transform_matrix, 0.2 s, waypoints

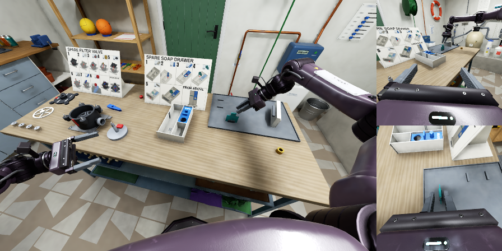R 582 -382 108, 25 56 -79, 91 -41 0, 24. L 456 277 138, 27 -96 -7, -96 -26 -11, 110. Base. Camera 132 -16 543, 66 -13 -74, -20 -98 0
right matrix: 0.321 0.913 0.253 0.582 0.721 -0.408 0.560 -0.382 0.614 0.002 -0.789 0.108; gripper: 0.024
left matrix: -0.084 -0.960 0.268 0.456 -0.097 -0.259 -0.961 0.277 0.992 -0.106 -0.072 0.138; gripper: 0.110
base: 0.000 0.000 0.000

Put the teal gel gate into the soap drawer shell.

right matrix: 0.321 0.913 0.253 0.585 0.721 -0.409 0.560 -0.378 0.615 0.003 -0.789 0.092
left matrix: -0.084 -0.960 0.268 0.456 -0.097 -0.260 -0.961 0.277 0.992 -0.107 -0.071 0.137
